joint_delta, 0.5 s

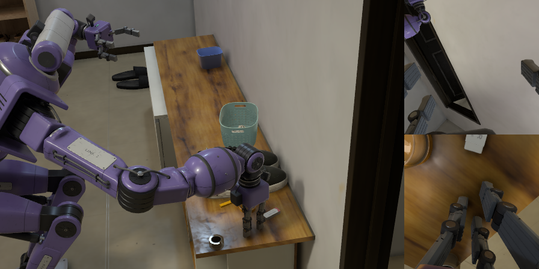R joints 96 63 -49 71 -107 85 -1, 767 -285 431, 0 1 -100, 46 -89 -1, 13. L joints 6 45 76 137 129 -55 138, 464 324 834, 75 -66 -7, 67 73 14, 128. Torso joints 60. Camera 510 -1482 1485, 9 86 -51, 99 -15 -7

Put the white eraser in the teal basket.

R556474497458499538501527
